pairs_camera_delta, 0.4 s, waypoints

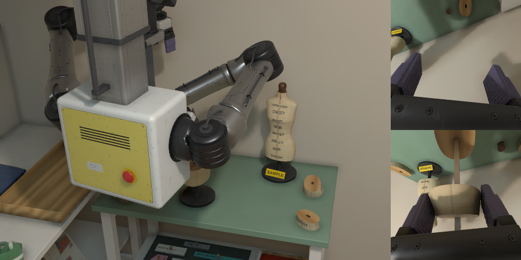R -17 10 1807, 39 53 75, -83 -14 53, 69. L -122 -309 1912, 11 85 52, -64 -34 69, 94. Base. Camera 1126, -4 -89 -46

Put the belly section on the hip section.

R: position x=+4 y=+75 z=+40 rotation rx=+0.3 ry=+0.2 rz=-0.2 grip=-3 | L: position x=+0 y=+0 z=+0 rotation rx=+0.0 ry=+0.0 rz=+0.0 | base forward=-1 left=+0 turn_left=+0.0
